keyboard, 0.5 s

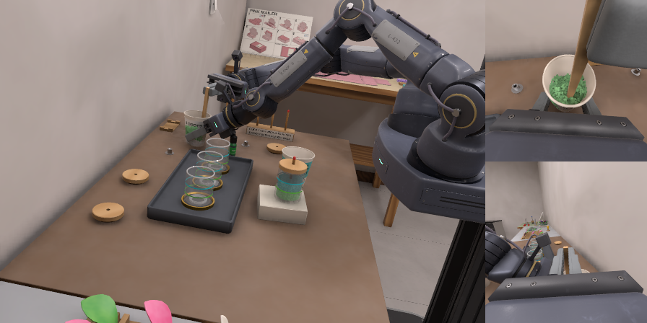R -53 305 1194, -46 -2 -89, -89 -6 46, 9. L -80 433 1190, -74 59 32, 40 0 92, 52. Base. Camera 462, 5 39 92, 99 -12 0

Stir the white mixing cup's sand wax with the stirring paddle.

R> a34 s15 i2 l5 x9 L> x3
